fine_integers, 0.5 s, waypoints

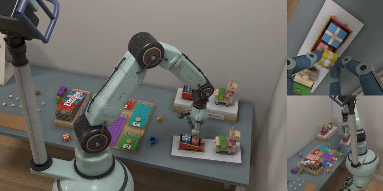R 271 -365 127, -3 3 -100, 99 16 -3, 15, tips 0 -33 147, 5 4 146, -5 4 146. Base. Camera -800 -402 1354, 69 18 -70, 25 -97 -1
27114,-36548,12737,-20114,-23548,3,1475,0,-3303,14667,540,365,14576,-545,368,14566,0,0,0

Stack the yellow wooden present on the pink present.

26169,-37579,11698,-20879,-22863,107,1331,0,-1707,14161,-1206,-712,13300,1119,-667,13354,-2,5,0
